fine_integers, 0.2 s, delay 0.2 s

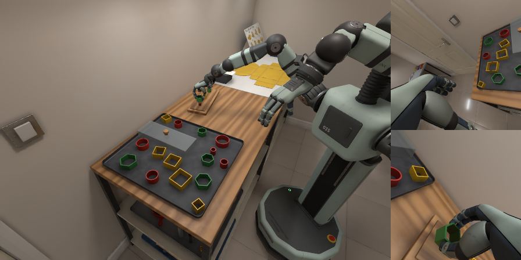R 514 -570 960, 0 0 -100, 67 -75 0, 31, tips 13 17 104, 20 60 106, 5 60 105, -8 35 47. L 519 40 1224, 0 0 -100, -100 0 0, 81, tips 13 10 103, 18 -89 104, 3 -89 105, -11 -90 102. Base. Camera 895 395 1547, -27 -73 -63, -94 35 0
51418,-56957,96020,29344,11189,47,3086,1270,1672,10426,1964,6016,10556,515,6020,10521,-847,3537,4690,51913,3994,122437,22213,-22212,-42,8060,1262,1029,10332,1774,-8900,10427,335,-8949,10526,-1056,-9013,10209,0,0,0

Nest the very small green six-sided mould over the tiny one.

45377,-64818,96014,30133,8656,63,1635,1377,2836,10177,1976,5468,10433,496,5446,10330,-845,3540,4679,51903,3977,122439,22217,-22215,-40,8060,1262,1029,10332,1774,-8900,10427,335,-8949,10526,-1055,-9013,10209,13,19,1
